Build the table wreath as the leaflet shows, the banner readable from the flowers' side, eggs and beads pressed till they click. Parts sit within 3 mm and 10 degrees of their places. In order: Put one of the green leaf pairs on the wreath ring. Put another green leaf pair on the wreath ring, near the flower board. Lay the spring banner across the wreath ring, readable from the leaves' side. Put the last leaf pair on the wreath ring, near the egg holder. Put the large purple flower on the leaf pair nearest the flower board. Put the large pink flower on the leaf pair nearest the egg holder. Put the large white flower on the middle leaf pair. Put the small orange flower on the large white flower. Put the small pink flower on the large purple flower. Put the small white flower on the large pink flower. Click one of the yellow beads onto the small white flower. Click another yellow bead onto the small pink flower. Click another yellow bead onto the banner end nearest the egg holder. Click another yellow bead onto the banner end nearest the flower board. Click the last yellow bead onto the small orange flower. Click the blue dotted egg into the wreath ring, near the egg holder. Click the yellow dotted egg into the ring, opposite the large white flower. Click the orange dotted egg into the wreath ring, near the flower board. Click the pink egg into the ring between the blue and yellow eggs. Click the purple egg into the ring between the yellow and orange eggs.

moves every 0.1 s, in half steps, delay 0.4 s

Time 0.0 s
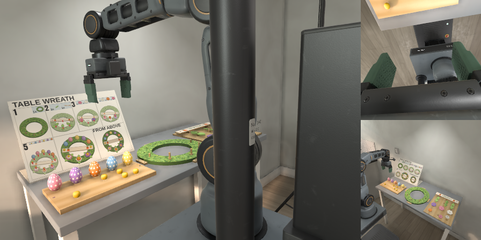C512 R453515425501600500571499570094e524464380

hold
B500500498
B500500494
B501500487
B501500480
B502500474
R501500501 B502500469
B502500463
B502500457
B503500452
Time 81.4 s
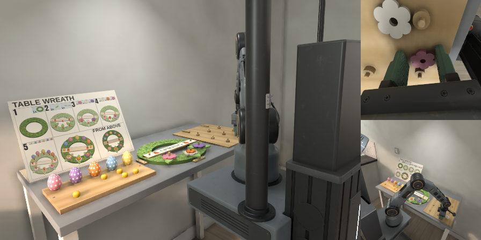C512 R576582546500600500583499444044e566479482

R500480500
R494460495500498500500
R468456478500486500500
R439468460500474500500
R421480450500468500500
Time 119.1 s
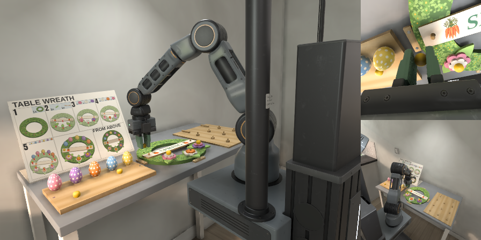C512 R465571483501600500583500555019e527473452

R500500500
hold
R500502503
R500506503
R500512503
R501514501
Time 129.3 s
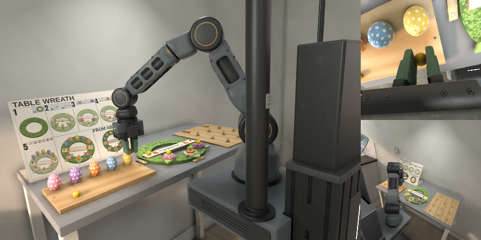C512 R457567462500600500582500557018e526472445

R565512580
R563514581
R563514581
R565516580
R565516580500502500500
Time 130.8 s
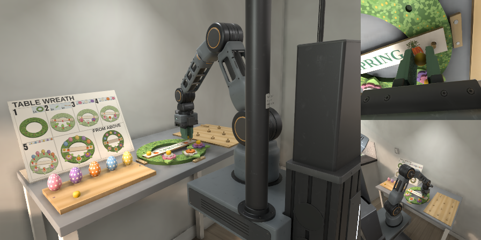C512 R508575524500600499583500555018e542473467

R500504497
R498508496
R500512497
R500514500
R500514500
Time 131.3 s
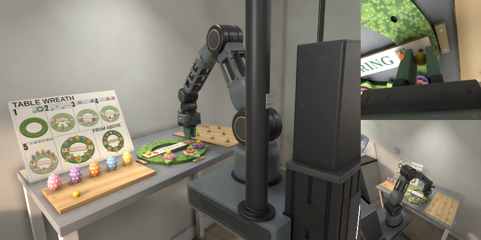C512 R511575528501600500583500555018e542474469

R500512500
hold
R500502500
hold
R500502500501500499500
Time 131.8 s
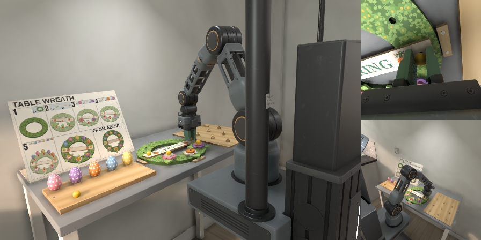C512 R510579527501600500583500555018e541474471

hold
hold
R500502500500500500510
R500502500500500500507
hold
hold
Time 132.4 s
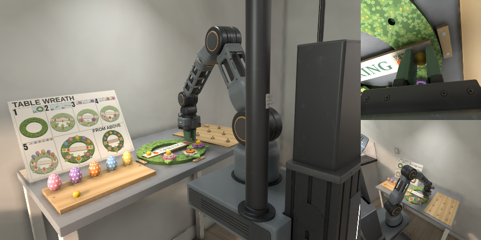C512 R510579527501600501583499555018e541475471

hold
hold
R500496500
R500484500
R500474500499500501500
R500480500
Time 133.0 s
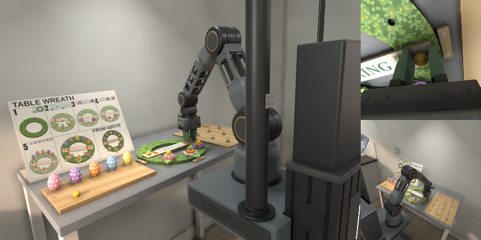C512 R510579527501600500583499555025e541475471

hold
hold
R500500500500500500487
hold
hold
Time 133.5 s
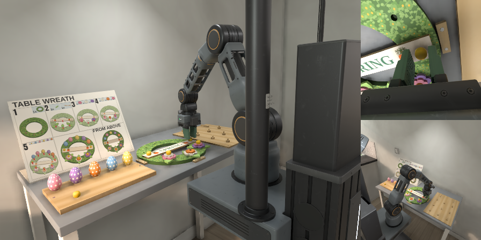C512 R511576527501600500583500555025e542473469

hold
hold
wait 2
R500506500
R500514500
R500516500
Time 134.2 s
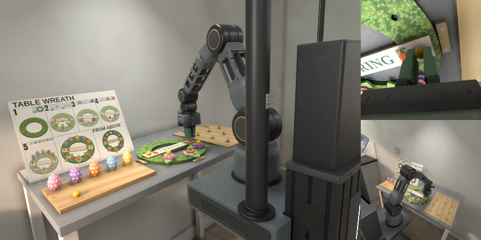C512 R510576527501600500583500555012e542473469

R500522500
hold
R500520500499500499512
hold
hold
hold
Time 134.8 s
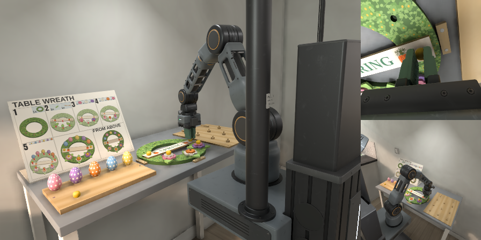C512 R511576527500600501583499555012e542474470

hold
hold
hold
R500498500500500500485
R500500500
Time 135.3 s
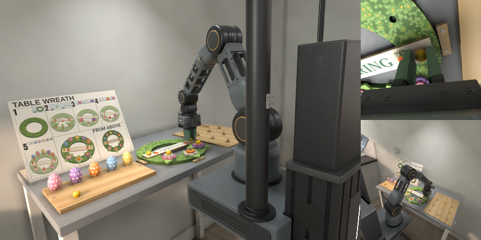C512 R511578527501600500583499555024e541475470

hold
hold
hold
hold
hold
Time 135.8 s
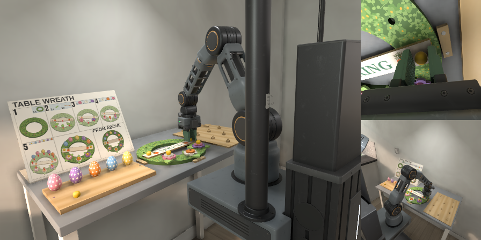C512 R511579527501600500583499555023e541475471

hold
R500498500
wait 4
R500498500500500500511
hold
R500500500
hold
hold
R500500500
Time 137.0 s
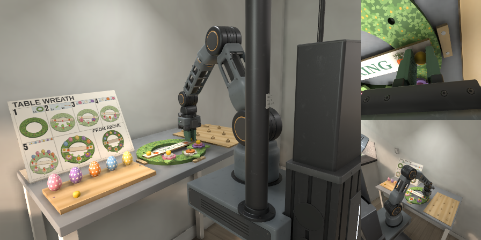C512 R511579527501600500583499555018e541475471

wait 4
R500478500
R494458495
R475460465
R451472435
R439484418
R438490417
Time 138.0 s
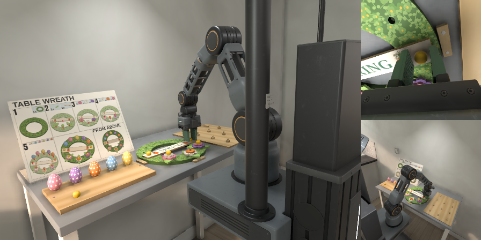C512 R510577527501600500583499555029e542474470

R436496416
R438498414
R438498414
R436500413
R435502414499498501500
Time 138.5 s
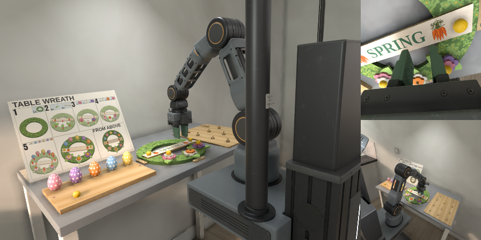C512 R498570511501600500583499555029e541470459

R435502414
R436502413
R436504413
R435504414
R435504414
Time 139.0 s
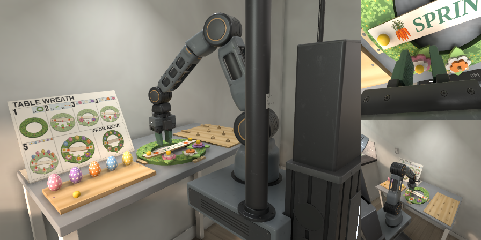C512 R481570488501600501583499556029e537469451

R436504413
R436504413
R435504414
R435504414500498500500
R436504413
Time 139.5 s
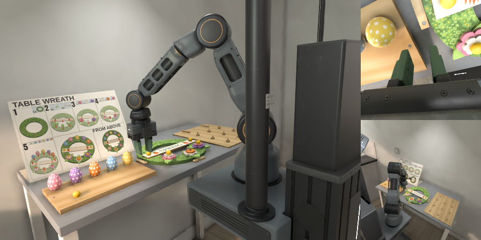C512 R462570462501600501583499556029e527472444

R438504414
R436506416
R435506414
R436506416
R439504418
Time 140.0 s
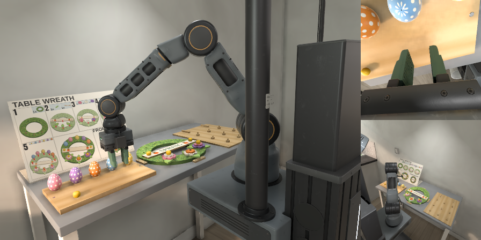C512 R447571441501600501583498556029e518476438

R450504431
R462502447
R479500472
hold
R500500500
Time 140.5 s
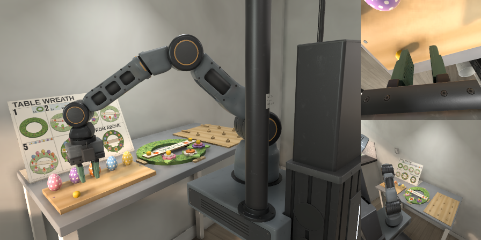C512 R430572419501600501583498556029e505487429

hold
R499504501
R499520501
R499536501
R499538501
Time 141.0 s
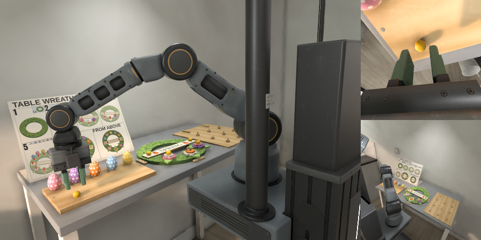C512 R425572412501600501583499556029e501492425

R501532501
R500518500
R500506500
hold
R501500501500500500480
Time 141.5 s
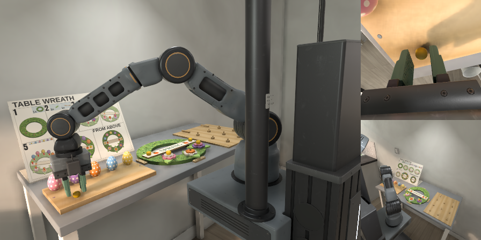C512 R424578412501600501583499556029e500494425

hold
R500500500
hold
hold
hold
hold
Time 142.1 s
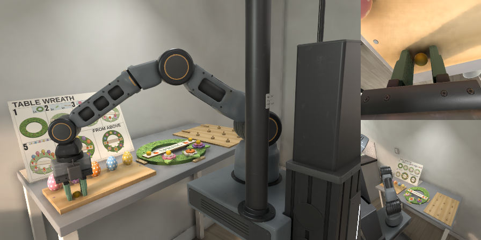C512 R424581412501600501583499556027e499495425

hold
R500478500
R506458505
R533456529
R561470555
R576478568
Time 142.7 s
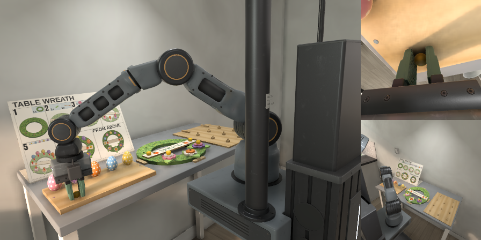C512 R424581412501600501583499556019e499495425

R580486570
R582490571
R582492571
R583494572
R583496572501502499500
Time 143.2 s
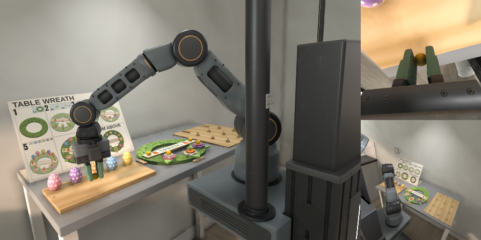C512 R438572424500600500583500556019e509483430

R583496572
R583498572
R583498572
R580498572
R582500574
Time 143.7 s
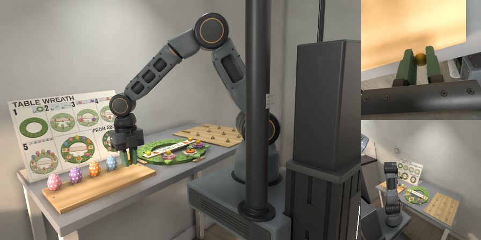C512 R460570443500600501583499556019e526472438

R582502574501502499500
R583502572
R583502572
R582504574
R579508571
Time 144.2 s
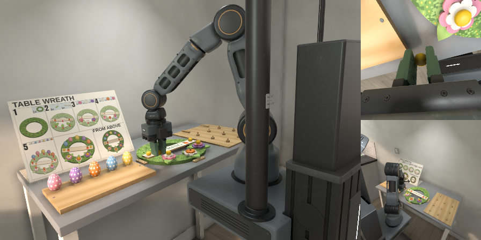C512 R482570462500600500583499556019e542466442

R567510560
R551510545
R528506526
hold
hold
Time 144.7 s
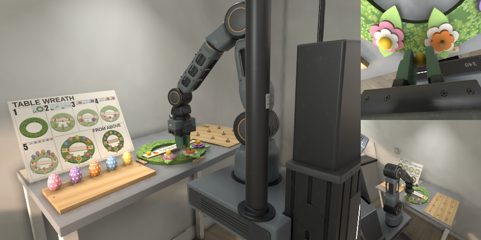C512 R504572480501600500583499555019e553465442

hold
hold
R500504500
R501508501
R501512501
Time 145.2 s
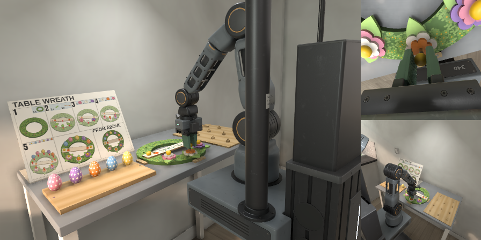C512 R509573485501600501583499555019e554465443

R499514501
R500514500
R500510500
R500506500
hold
hold
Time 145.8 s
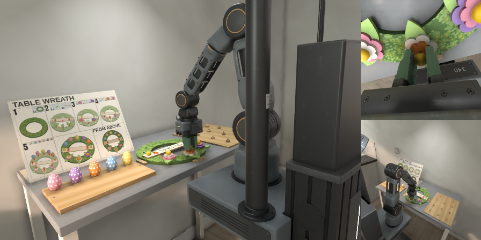C512 R509575485501600501583499555019e552465444

R500502500500500500510
R500502500500500500506
hold
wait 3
R500490500
R500476500499500501500
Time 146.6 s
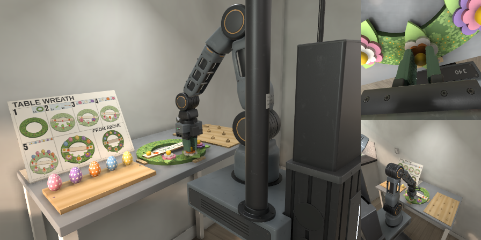C512 R509576485501600501583499555019e551465445

R500474500499500501488
hold
R500498500
hold
R500504500
